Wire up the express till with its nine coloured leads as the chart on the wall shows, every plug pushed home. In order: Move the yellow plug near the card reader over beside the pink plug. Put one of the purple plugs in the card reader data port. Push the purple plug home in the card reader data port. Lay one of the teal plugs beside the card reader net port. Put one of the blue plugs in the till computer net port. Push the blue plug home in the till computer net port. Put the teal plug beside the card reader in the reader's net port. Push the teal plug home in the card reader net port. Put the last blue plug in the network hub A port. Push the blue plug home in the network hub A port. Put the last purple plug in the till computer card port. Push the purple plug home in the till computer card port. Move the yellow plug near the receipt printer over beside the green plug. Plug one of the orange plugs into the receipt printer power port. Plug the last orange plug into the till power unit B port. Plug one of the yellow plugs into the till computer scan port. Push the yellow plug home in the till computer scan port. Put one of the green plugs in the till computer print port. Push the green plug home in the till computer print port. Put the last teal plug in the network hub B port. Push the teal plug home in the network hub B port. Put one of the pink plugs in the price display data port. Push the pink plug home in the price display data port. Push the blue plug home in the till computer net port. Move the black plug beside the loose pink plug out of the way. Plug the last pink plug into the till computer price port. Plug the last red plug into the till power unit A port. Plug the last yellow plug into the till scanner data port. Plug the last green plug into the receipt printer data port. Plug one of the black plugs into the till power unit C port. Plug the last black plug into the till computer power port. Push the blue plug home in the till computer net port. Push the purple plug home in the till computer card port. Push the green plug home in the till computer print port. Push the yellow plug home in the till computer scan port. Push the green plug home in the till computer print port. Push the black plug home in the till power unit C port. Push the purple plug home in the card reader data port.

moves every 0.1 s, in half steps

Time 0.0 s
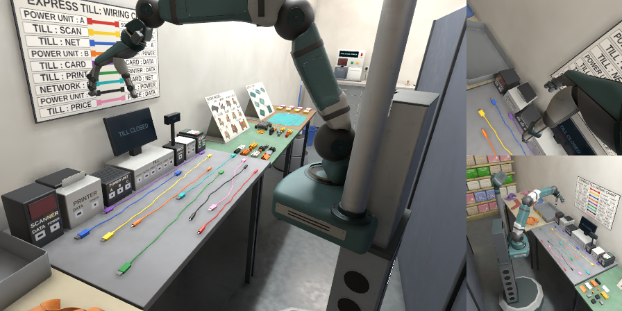C521 R419534451500600500400500507096t515488623i521606624m504606625e537482447

hold
R500496500
R500486500e500486500
R500470500e500468500
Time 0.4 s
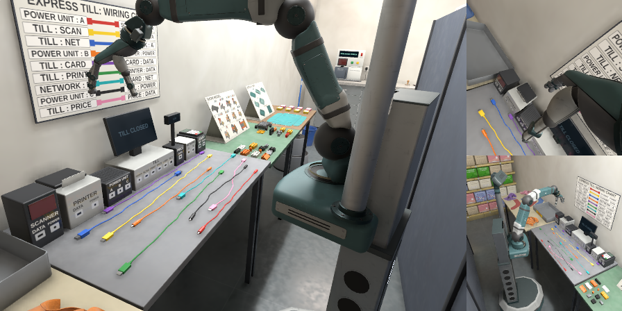C521 R419531451500600500400500507096t515488623i521606624m504606625e537481447

R500456500e500458500
R500448502e500458500
R500450500e500458500
R500454500e500458500
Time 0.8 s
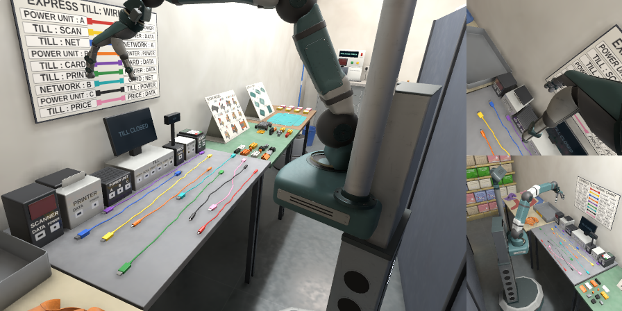C521 R419521451500600500400500507096t515488623i521606624m504606625e537472447

R502458500e500458500
R500460502e500458500
R500460500e500458500
R500460500e500458500
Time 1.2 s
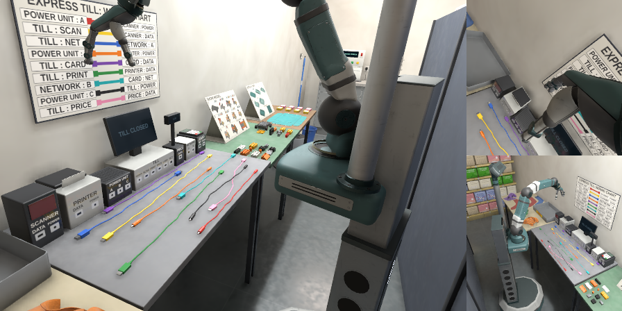C521 R419513451500600500400500507096t515488623i521606624m504606625e537463447

R500460500e500458500
R500458500e500458500
R500460500e500458500
R500468500e500458500
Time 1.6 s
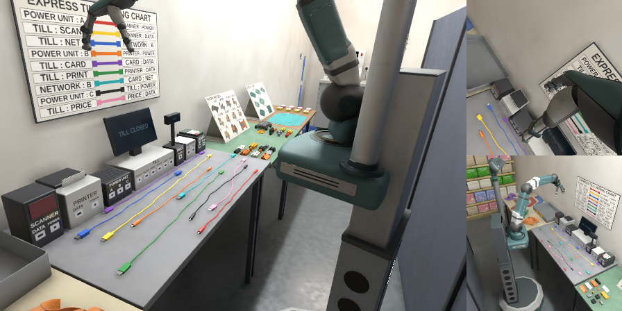C521 R419503451500600500400500507096t515488623i521606624m504606625e537454447

R500482500e500470500
hold
R500500502
hold
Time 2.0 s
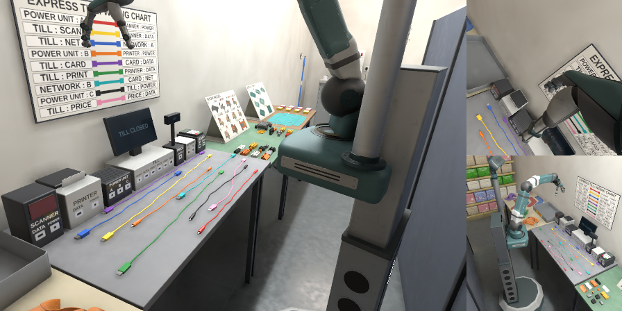C521 R419502451500600500400500507096t515488623i521606624m504606625e537450447

hold
hold
R517512504503496497500t500511501i500489501m500488500
R535526508504494493500
R557540513507490488500t500513501i500487501m500488500
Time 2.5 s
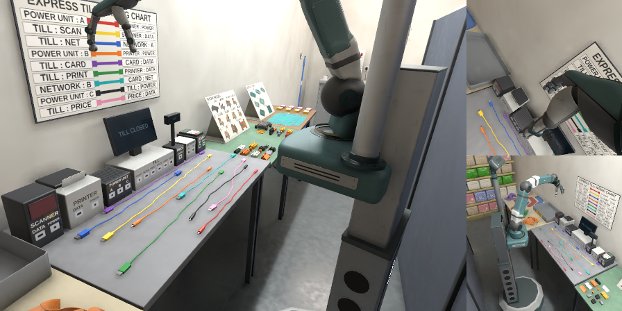C521 R423505452502600502400502505086t515496624i521596626m504598625e539449447

R572552517511486485500t500512500i500489500m500488500
R581558519510484483500t500512500i500489500m500488500
R583560520510484483500t500512500i500490500m500488500
R584562522510484481500t500512500i500489500m500488500
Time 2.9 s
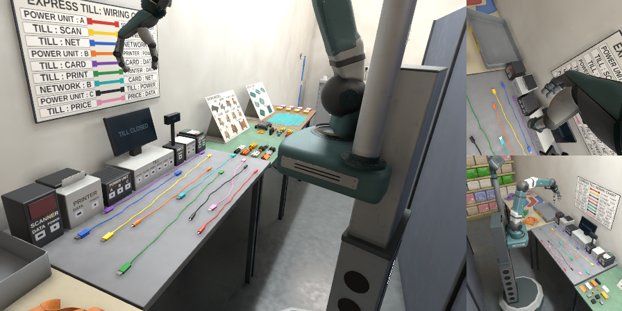C521 R440517456513599510401514494060t515510624i521584626m504584625e548445447

R584564522510482481500t500511500i500489500m500488500
R584564522510482481500t500509500i500488500m500488500
R586562522508482482500t500509500i500494500m500495500
R586562522508482482500t500502500i500494500m500495500
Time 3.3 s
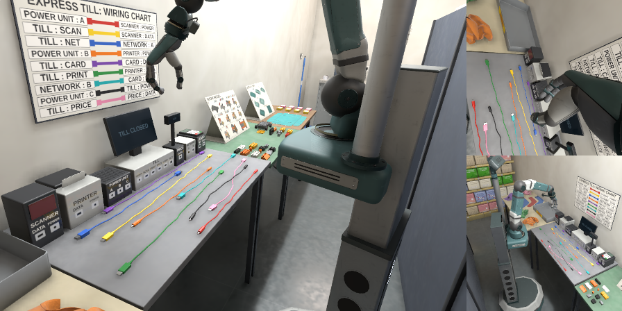C521 R459531460524595520405527483035t515521625i521571626m504571625e556443447

R586562522508482482500t500503500m500497500
R584564522505482480500t500500499m500499500
R584564522505482480500t501510498i500493498m500497499
R584564522504480483500t500503500i500499500m500499500
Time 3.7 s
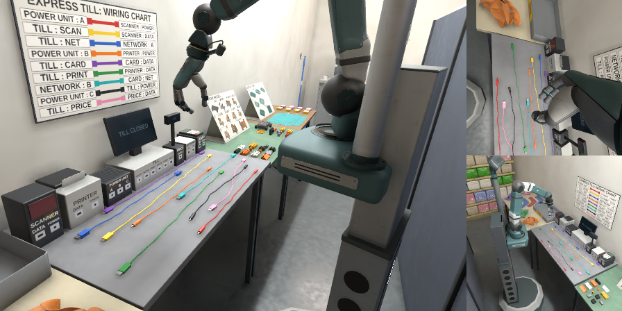C521 R478544465533590528413541472028t515525624i521567625m504568625e560442447

R586562524504480483500t500508499i500494499m500496499
R586562522502480483500t501514496i500491497m500494498
R584562522501482481500t500498500i500502500m500501500
R582560523500482482500
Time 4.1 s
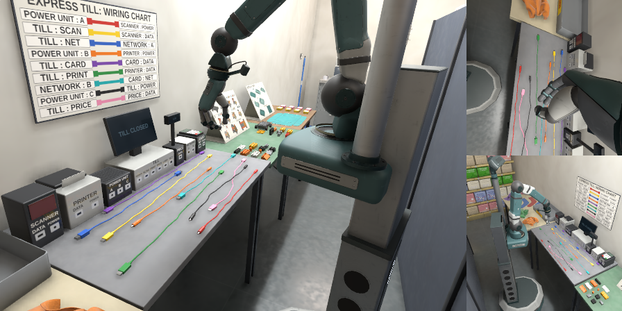C521 R496558470540585535424552461011t516536622i521559623m504563624e562442448

R580558521498482484500
R575554520499482486500
R568550518497484486500t500498501
R553542514497488488500
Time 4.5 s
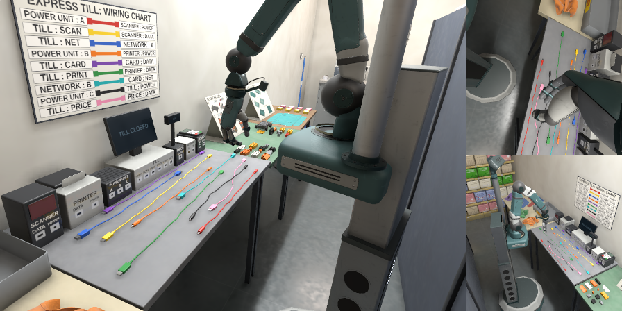C521 R513570474544581539436559450026t515526624i521567625m504568625e559443450

R538530511498492492500
R520514505499496496500
R508504500
hold
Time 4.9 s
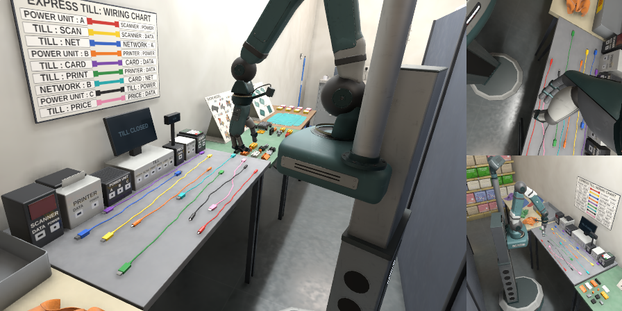C521 R518574475545580540440560447027t515526624i521567625m504568625e558443452

hold
hold
B500500496
B500500489
B500500481
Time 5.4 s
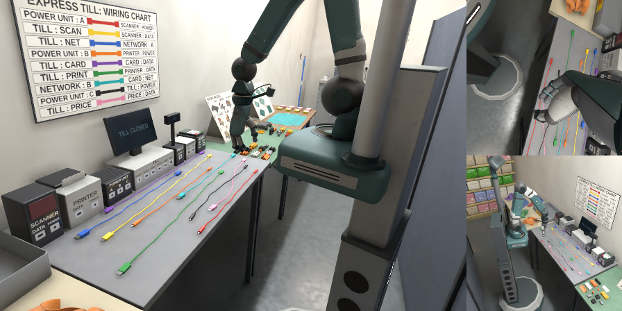C521 R519574476546580539439560448027t515526624i521567625m504568625e558443452

B500500473
R500500502 B500500465
B500500458
B500500451
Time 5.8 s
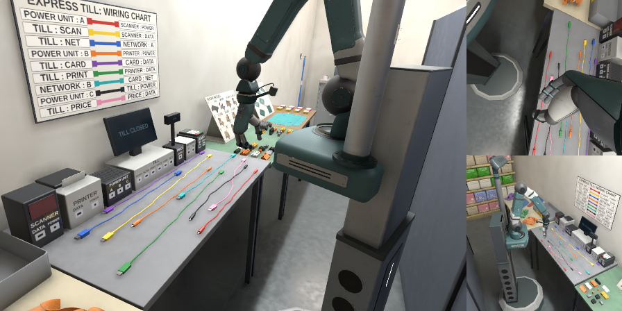C521 R523574483550580534435560454027t515526624i521567625m504568625e560443455

B500500445
B500500440
B500500435
R502498501 B500500430
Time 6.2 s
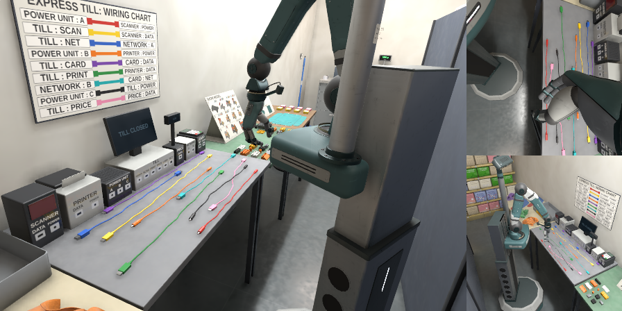C521 R532574493555580525427560467027t515526624i521567625m504568625e564443460

B500500425
B500500422
B500500420
B500500418
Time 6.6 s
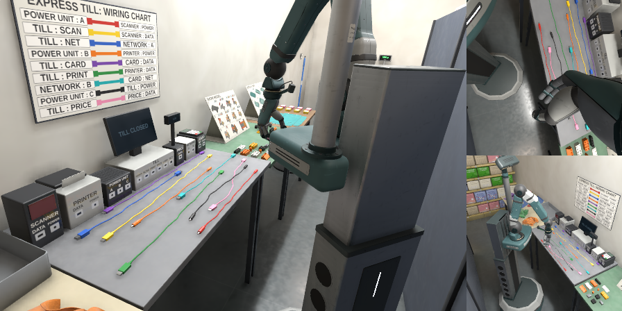C521 R548573504559580512422560484027t515526624i521567625m504568625e570443464

B500500416
B500500415
B500500415
B500500417
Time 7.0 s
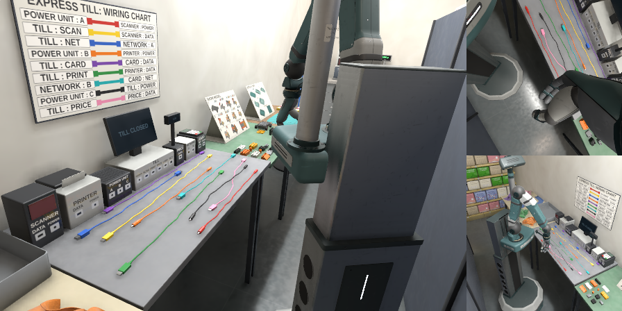C521 R566573512560580496420560504027t515526624i521567625m504568625e578443468

B500500419
B500500421
B500500424
B500500429
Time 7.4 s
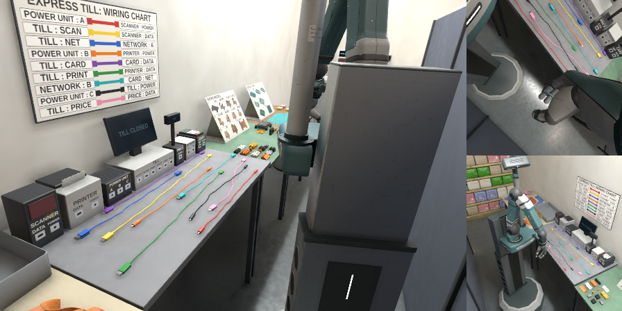C521 R585573515558580482424560523027t515526624i521567625m504568625e586443469

B500500433
B500500438
B500500444
R498500500 B500500451
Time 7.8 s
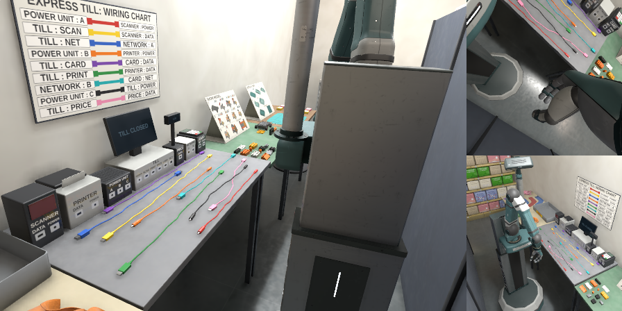C521 R598573514554580473429560536027t515526624i521567625m504568625e592443468

B500500458
B500500464
B500500471
B500500479
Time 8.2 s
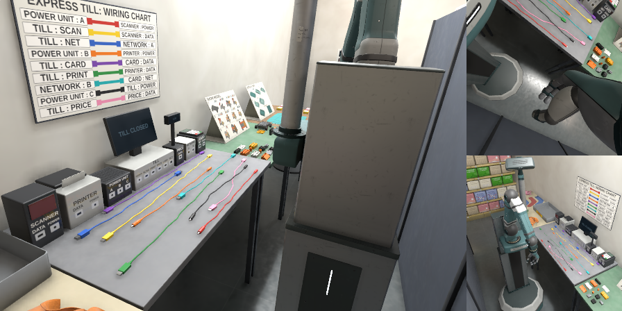C521 R609573512550580466434560545027t515526624i521567625m504568625e596443468

B500500488
B500500495
B504500499
B511500500
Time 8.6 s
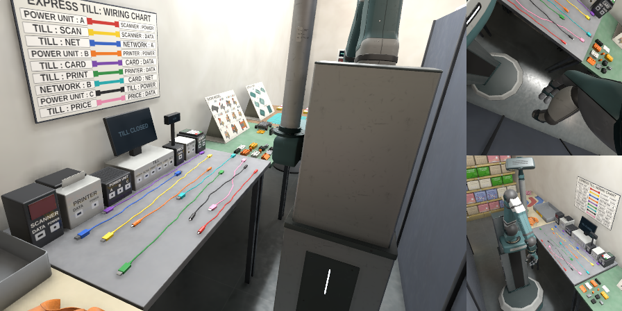C521 R610573512549580465435560546027t515526624i521567625m504568625e597443468

R500502502 B520500501
R501502504 B528500501
B535500500
B542500500
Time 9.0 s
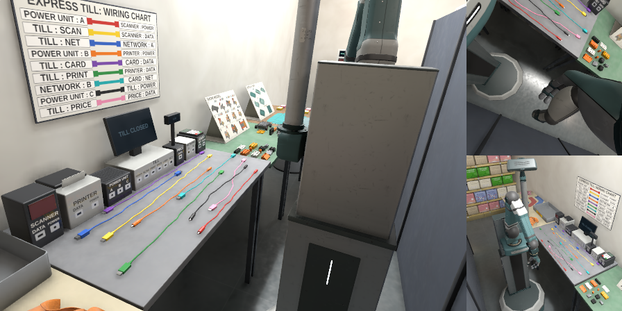C521 R615573522549580465435560546027t515526624i521567625m504568625e601443478

B549500500
B555500500
B559500500
B563500500
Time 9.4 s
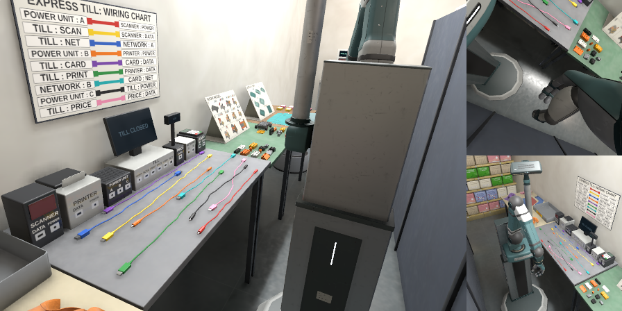C521 R625573543549580465435560546027t515526624i521567625m504568625e611443499

B567500500
B570500500
B571500500
B572500500
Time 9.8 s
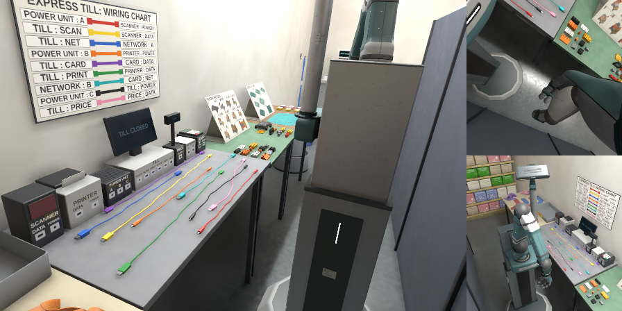C521 R637574570549580465435560546027t515526624i521567625m504568625e624443526

B571500500
B570500501
B568500500
B565500500
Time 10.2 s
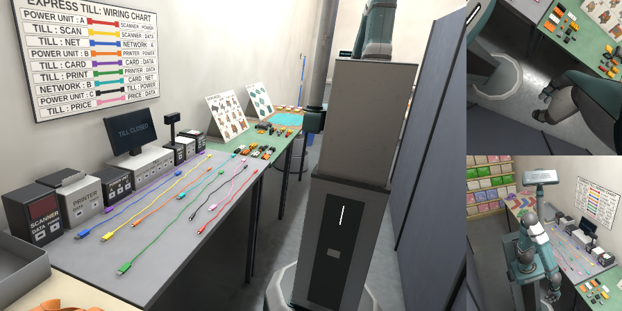C521 R648574594549580465435560546027t515526624i521567625m504568625e636443553

B561500500
B556500500
B550500500
B544500500
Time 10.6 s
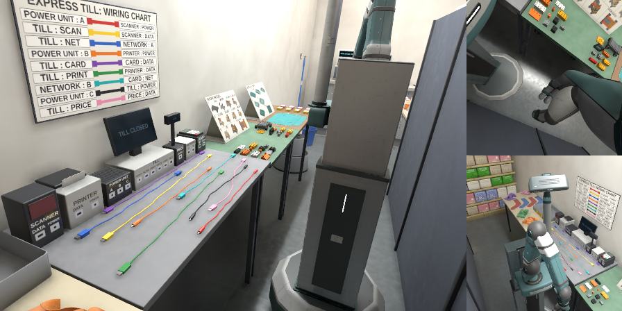C521 R659574617549580465435560546027t515526624i521567625m504568625e647443575

B537500500
B530500500
B522500500
B514500500
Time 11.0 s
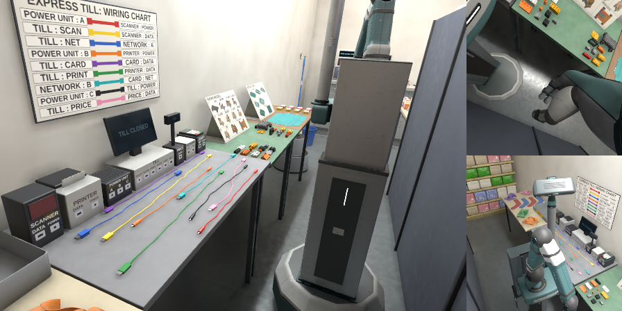C521 R666574632549580465435560546027t515526624i521567625m504568625e652443588

hold
B501500503
B500500509
B501500517
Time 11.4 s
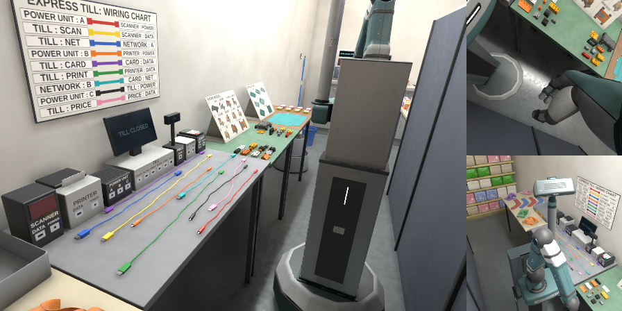C521 R666573633549580466434560545027t515526624i521567625m504568625e653443589

B502500523
B502500530
B502500536
R498500500500498500500 B503500543
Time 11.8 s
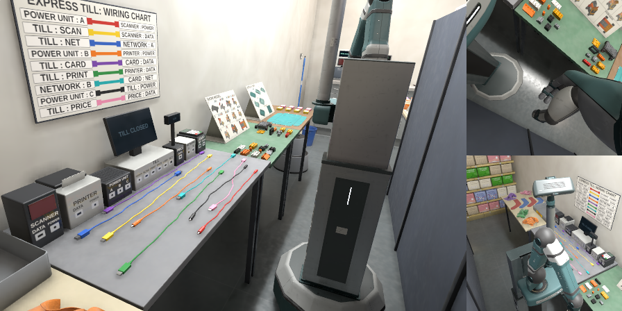C521 R660573636552580470431560540027t515526624i521567625m504568625e650443591

B504500548
B504500554
B504500559
B504500564
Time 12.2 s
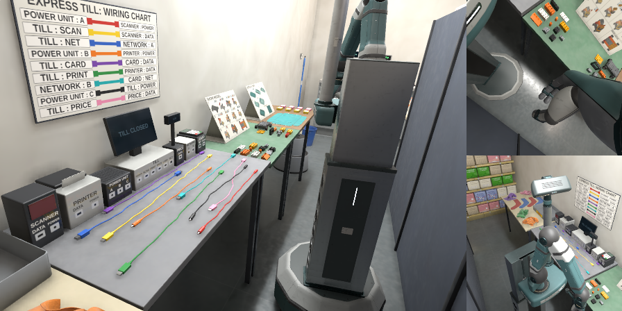C521 R649574639556580478426560529027t515526624i521567625m504568625e645443593

B504501569
B505501573
B505501576
B505501578
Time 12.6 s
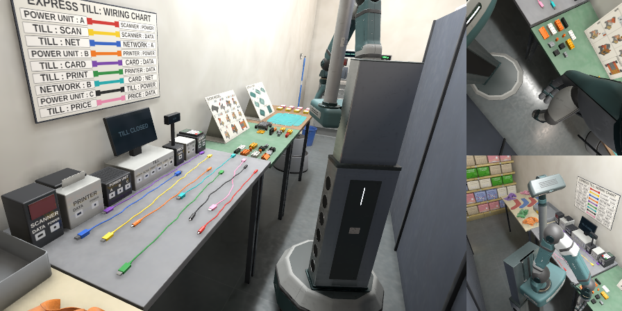C521 R630574640560580492421560511027t515526624i521567625m504568625e638443594

B505501581
B506501583
B506501584
R500500500 B506501585
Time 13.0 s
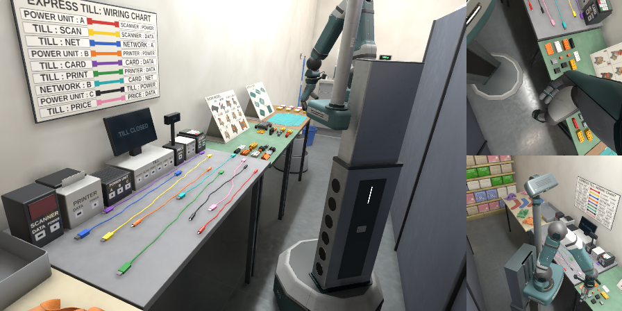C521 R611574636560580507421560491027t515526624i521567625m504568625e630443594

B505501585
B505501585
B505501584
B505501582
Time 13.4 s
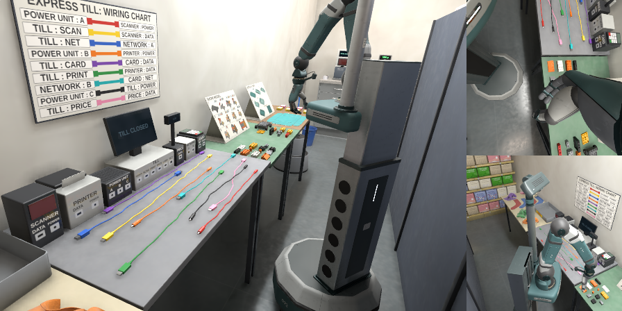C521 R592574627556580522426560471027t515526624i521567625m504568625e621443592

B505501580
B505501578
B505501575
B505501570
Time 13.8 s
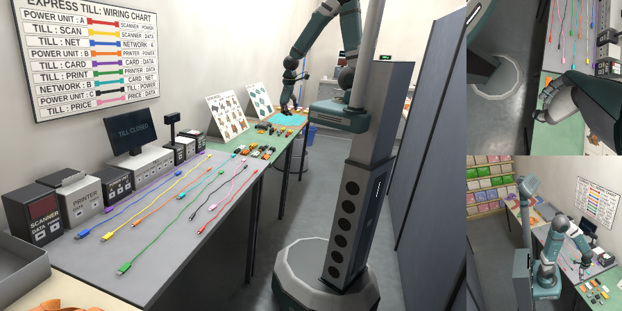C521 R580574617551580533433560456027t515526624i521567625m504568625e614443588

B504501566
B504501562
B503501557
B503501552
